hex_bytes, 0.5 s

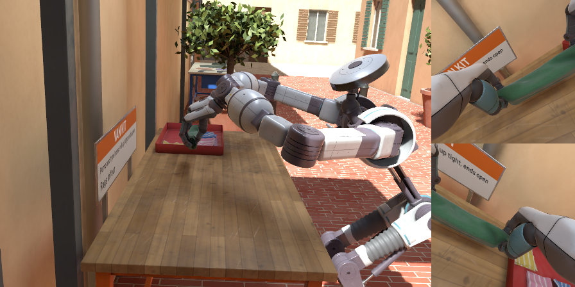R -71 457 1951, -10 100 1, -99 -10 5, 0, tips 22 50 152, 29 71 154, 6 69 153. L -76 454 1712, -10 99 -1, 99 10 0, 0, tips 22 -51 151, 30 -71 154, 6 -67 153. Base. Camera 1459, 1 26 97, 100 -4 0

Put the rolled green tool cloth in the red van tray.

81EA20803800800800FFF8008008008008008008008008007FC5E9805800800800FFF800800800800800800800800800800800800
